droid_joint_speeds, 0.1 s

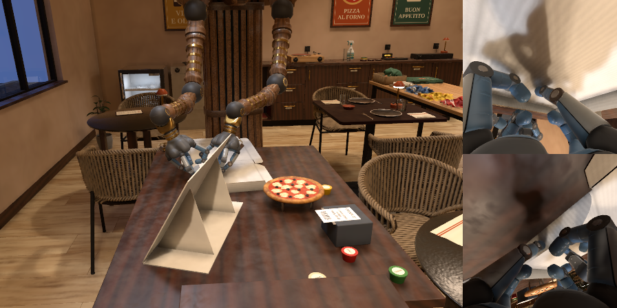R joints 15 25 12 69 21 -99 -109, 694 -367 31, 9 44 -89, 5 89 44, 11, tips 0 3 177, 34 0 132, 0 34 132, -35 -1 132. L joints -20 31 -33 60 18 -60 -52, 688 -265 18, 30 -36 -89, 20 93 -31, 13, tips 0 -2 176, 34 0 132, 0 -34 132, -34 0 132. Torso joints 513. Base. Camera 2135 -538 624, -92 21 -33, 23 97 -2

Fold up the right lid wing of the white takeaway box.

[-0.04, -0.02, -0.01, -0.07, 0.01, 0.11, 0.02, 0.98, 0.000, 0.000, 0.000, 0.000, 0.000, 0.000, 0.000, 0.000, 0.000, 0.000, 0.000, 0.000, 0.00, 0.00, 0.00, 0.00, 0.00, 0.00, 0.00, 0.78, 0.000, -0.036, -0.005, 0.000, 0.000, 0.000, 0.000, 0.000, 0.000, 0.000, 0.000, 0.000, 0.000, 0.000, 0.000, 0.00]
